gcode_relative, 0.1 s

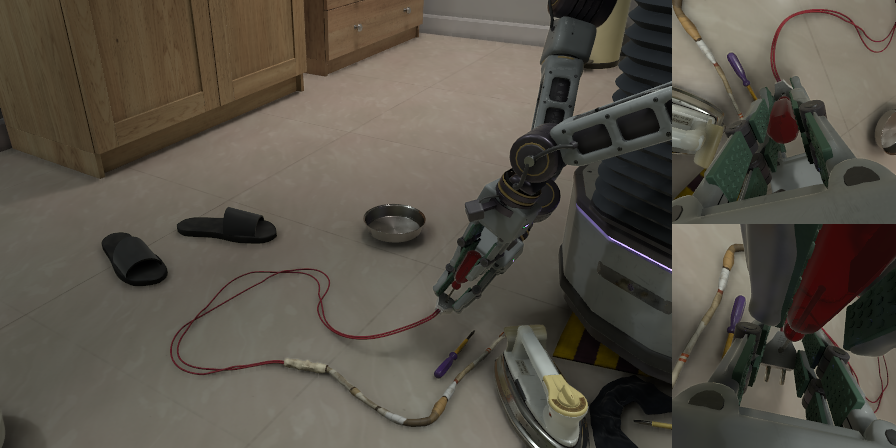R 481 -207 104, 80 3 -59, 31 -88 37, 33. L 471 -175 190, 19 -33 -93, 25 -89 37, 24. Camera 1084 489 756, -41 -77 -49, -88 48 -2

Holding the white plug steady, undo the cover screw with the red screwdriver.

T1 G91 G1 X0.0 Y0.0 Z0.0 A0.0 B0.0 C0.0 S0.8
T2 G91 G1 X0.0 Y0.4 Z-0.3 A1.9 B-2.9 C-9.0 S0.0
